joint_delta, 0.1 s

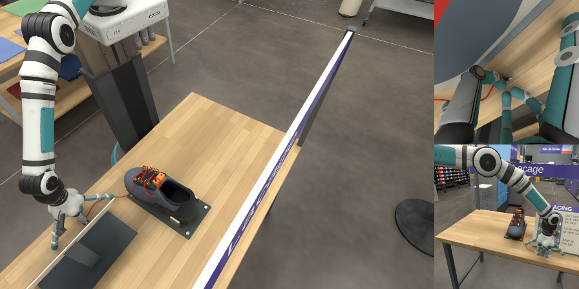R joints 55 87 46 1 47 122, 449 -553 4, 0 1 -100, -100 -4 0, 14, tips 0 -14 131, 113 -37 129, 9 12 132, -9 12 133, -112 -36 130. Torso joints 859. Base. Camera 1028 -482 849, -39 46 -80, 76 65 0

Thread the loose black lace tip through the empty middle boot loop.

R500501499499501501501t500498501i500500499m500500501r500500500l499500499 B500500500
